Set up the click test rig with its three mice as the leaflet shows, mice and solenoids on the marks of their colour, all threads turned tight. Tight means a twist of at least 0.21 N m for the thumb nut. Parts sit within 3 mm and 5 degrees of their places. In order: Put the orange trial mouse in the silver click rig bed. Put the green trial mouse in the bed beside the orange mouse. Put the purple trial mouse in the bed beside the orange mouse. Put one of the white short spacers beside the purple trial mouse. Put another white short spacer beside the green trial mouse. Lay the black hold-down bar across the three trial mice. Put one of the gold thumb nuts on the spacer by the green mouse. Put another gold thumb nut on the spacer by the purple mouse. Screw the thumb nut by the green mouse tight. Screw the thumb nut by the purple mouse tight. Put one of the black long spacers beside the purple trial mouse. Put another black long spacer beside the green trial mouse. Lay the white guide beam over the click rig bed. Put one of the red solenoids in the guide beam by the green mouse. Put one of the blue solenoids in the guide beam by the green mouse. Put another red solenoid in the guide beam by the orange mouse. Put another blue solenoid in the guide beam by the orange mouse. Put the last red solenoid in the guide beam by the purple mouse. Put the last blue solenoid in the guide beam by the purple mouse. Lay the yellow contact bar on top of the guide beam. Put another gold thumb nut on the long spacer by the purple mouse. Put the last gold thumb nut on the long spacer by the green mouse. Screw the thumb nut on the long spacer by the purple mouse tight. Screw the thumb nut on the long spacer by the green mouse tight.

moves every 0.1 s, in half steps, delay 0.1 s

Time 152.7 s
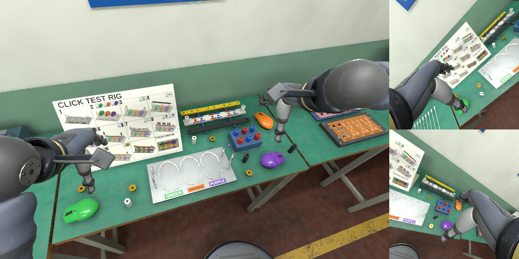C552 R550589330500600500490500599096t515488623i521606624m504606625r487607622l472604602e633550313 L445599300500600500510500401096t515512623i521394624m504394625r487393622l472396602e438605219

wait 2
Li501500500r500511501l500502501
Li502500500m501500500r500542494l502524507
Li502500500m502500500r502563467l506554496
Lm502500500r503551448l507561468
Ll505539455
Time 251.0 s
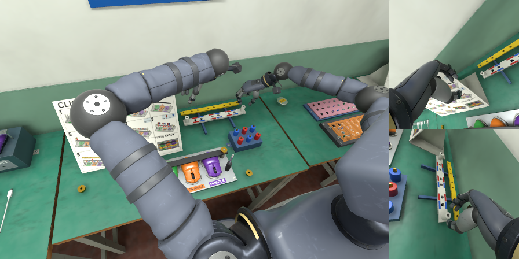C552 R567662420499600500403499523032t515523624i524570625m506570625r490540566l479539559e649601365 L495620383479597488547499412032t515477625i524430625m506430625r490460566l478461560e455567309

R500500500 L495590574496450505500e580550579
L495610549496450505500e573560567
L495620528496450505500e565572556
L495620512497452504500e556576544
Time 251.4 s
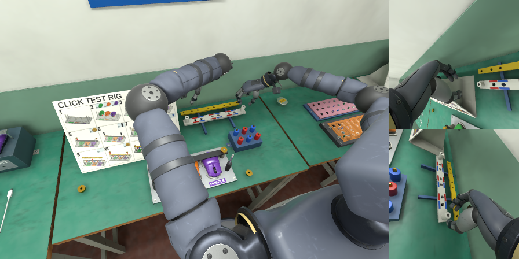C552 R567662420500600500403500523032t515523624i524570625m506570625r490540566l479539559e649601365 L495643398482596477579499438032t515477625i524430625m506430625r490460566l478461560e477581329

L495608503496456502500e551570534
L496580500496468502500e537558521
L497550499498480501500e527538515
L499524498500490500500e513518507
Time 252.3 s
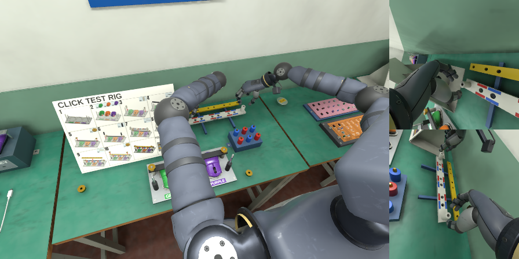C552 R567662420500600500403500523032t515523624i524570625m506570625r490540566l479539559e649601365 L495662398488595471592500461032t515477625i524430625m506430625r490460566l478461560e486594334

R500510500 L501510502
R500528500 L501528502501502502500
R500540500501500497500t500505500i500496500m501495500 L501540502t500494500i500505500m500505500
R500538500 L500540500
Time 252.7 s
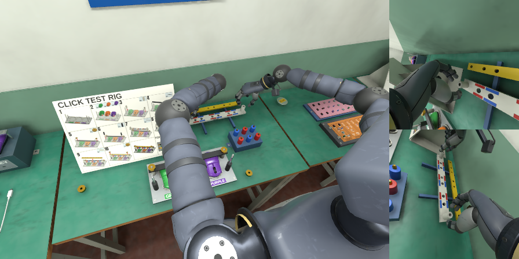C552 R567667420500600500403500523030t515524624i524569625m506569625r490540566l479539559e648604365 L495667398487595471592500460030t515476625i524431625m506431625r490460566l478461560e487597335

R500526500500500500500t500505500i500496500m500495500 L500528500t500494500i500505500m500505500
R500512500t500504500i500496500m500494500 Lt500495500i500505500m500505500
Rt500504500i500496500m500495500 L500502500t500495500i500505500m500505500
Rt500504500i500496500m500494500 Lt500495500i500505500m500505500
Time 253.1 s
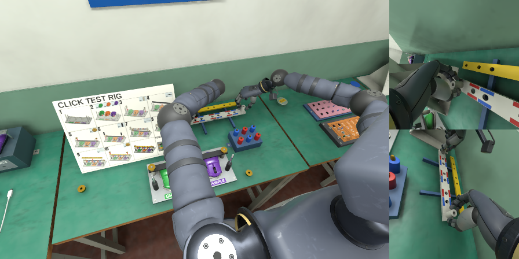C552 R567671420500600500403500523019t515530624i524564625m506563626r490540566l479539559e648606365 L495671398487595471592500460018t515470625i524437625m506437625r490460566l478461560e487600335

Rt500504500i500496500m500494500 Lt500497500i500505500m500505500
Rt500504500i500496500m500494500 Lt500496498i499501499m500502499
Rt500503499i499499500m500498499 Lt501488496i499504498m500504497r500500498l501499498
Rt501511497i499497499m499496497r500500498l500500498 Lt502481493i498506497m499507496r500500497
Rt502518494i498494498m499493496r500500497 Lt502480493i498508497m499508496l501499497
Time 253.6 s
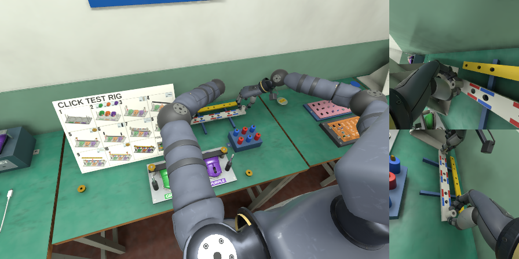C552 R567671420500600500403500523013t515532625i524561626m507558626r490540566l479539559e648606365 L495671398487595471592500460013t515468624i524439625m507440625r490460565l478461559e487600335

Rt502519493i499492497m499492496r500500497l501500497 Lt502482494r500500497
Ri498490497m500491496r500500497 Li499509497r500500497l500500498
Rr500500497l501501497 Lr500500497l500500498
Rr500500497 Lt501483494r500500497l500500498
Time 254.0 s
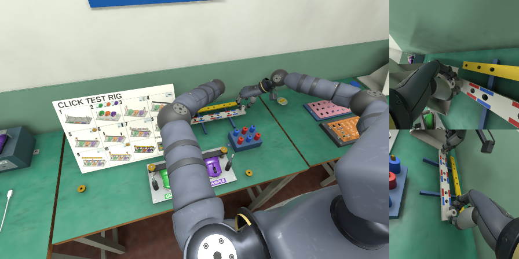C552 R567671420500600500403500523010t515534624i524562625m506558625r490540562l479539556e648606365 L495671398487595471592500460012t515466624i523439625m506440625r490460562l479460556e487600335

R499484498r500500497l500500498 L500484500
R499460498t501518494r500501497l500500498e504476500 L500458500r500499497l500499498
R500428500 L502428499
R499402498 L501402497
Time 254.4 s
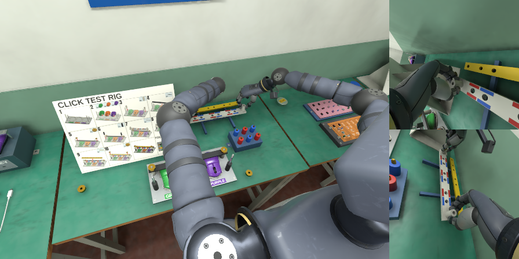C552 R567667420500600500403500523010t515534624i523561625m506557625r490540559l479540554e648604365 L495667399487595471592500461011t515466624i524439625m506440624r490459559l479460554e486597334

R500388491r500501498l500501499e511448494 L501388493i498510497m500507497r499499498l500499498e487436489
R502384483e514444492 L502384483e487426484
R504390466e524448485 L504390466
R506402444501500502500r499501499l500501499e534454479 L506400444
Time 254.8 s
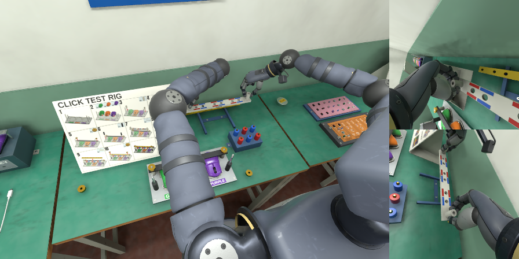C552 R567642418500600501403500523010t515534624i523561625m506557625r490541557l478541552e652590363 L495642396487595472592501460011t515465624i525439625m506441624r490458556l478458551e482580331

R508420423e544462471 L508418423e461428462
R509440404e551470468 L510438406501502502500e465412449
R509462392e551480465 L512460393e478400439
R511482384e552490462 L511480384498500501500e486408437
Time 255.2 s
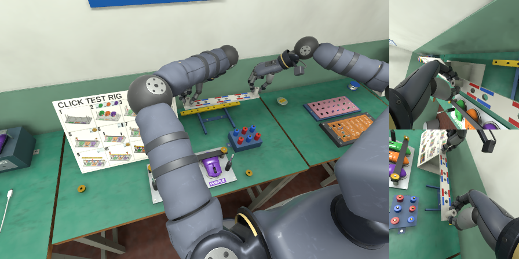C552 R568627403500600501403499523010t515534624i523561625m506557625r490542556l478542551e660585358 L496627382486595472592502460011t515465624i525438625m506440625r490458556l478458551e475567323

R511494382498500501500e549496464 L512494381e478436444
R511500382e544498464 L511500382e483444445
R504500383e535496469 L506500382e483450445
R499500382e523494476 L499500382e475464446
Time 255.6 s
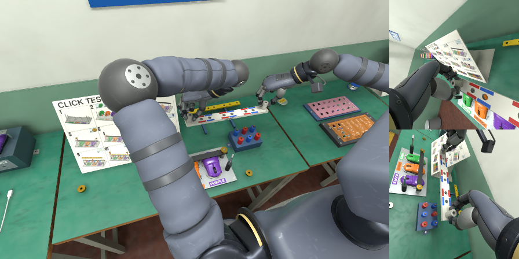C552 R571625378499600501403499523010t515534624i523561625m506557625r490542556l478542551e671583349 L499624357485595473591502459011t515465624i525438625m506441625r490458556l478458551e471551310

R486500384e506484490 L486500384
R469500389500500500500 L468500388
R444500403 L444500403498500501500
R419498424 L419500424t500484495i497511496r500499500
